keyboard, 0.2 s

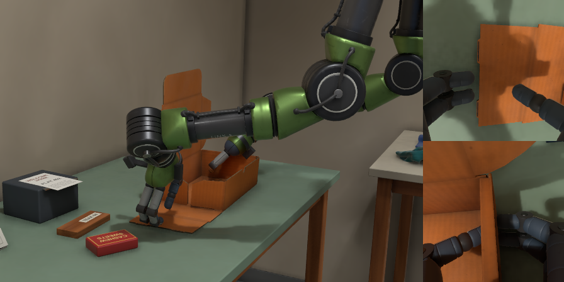R 10 435 1550, -61 75 25, 38 0 92, 4, tips 0 -11 127, 12 10 129, -12 11 129. L -94 431 1183, -4 97 25, 41 -21 89, 42, tips 0 30 129, 12 -29 131, -12 -29 130. Base. Camera 455, 1 22 98, 100 -3 0

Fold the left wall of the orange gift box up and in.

R> x4 L> d1 f10 w2
